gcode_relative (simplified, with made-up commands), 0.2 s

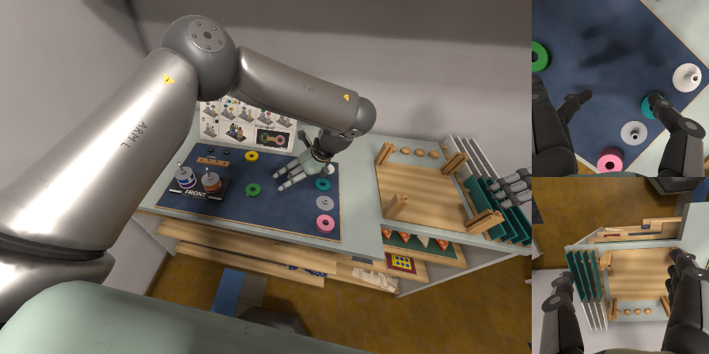R 472 -505 240, 0 0 -100, 0 100 0, 126, tips 0 -75 145, 23 74 147, 0 74 147, -23 74 147. L 587 -23 83, 28 20 -94, 58 -81 0, 77, tips 0 48 145, 23 -99 132, 0 -47 147, -23 -102 129. Base. Head 12 50. Camera 130 13 596, 63 13 -77, 20 -98 0

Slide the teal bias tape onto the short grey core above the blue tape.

T2 G91 G1 X9.8 Y-42.7 Z-6.3 A0.3 B0.4 C-1.7 S78.0
T2 M100 (index) 0.0 -1.2 -1.6
